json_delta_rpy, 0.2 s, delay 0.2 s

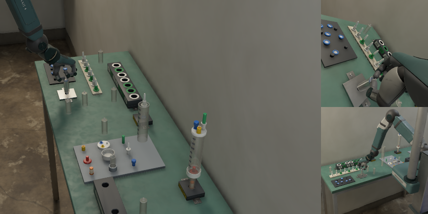R 499 284 69, 1 1 -100, 86 51 1, 0, tips 17 36 104, 19 58 105, 7 43 74. Base. Camera 497 -1267 980, 21 81 -56, 98 -21 6

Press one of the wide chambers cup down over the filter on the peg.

{"arm": {"thumb": {"thumb_x": 1.0, "thumb_y": 6.7, "thumb_z": -3.2}, "index": {"index_x": 1.5, "index_y": -6.5, "index_z": -2.9}, "middle": {"middle_x": 0.1, "middle_y": -0.3, "middle_z": -1.8}}}
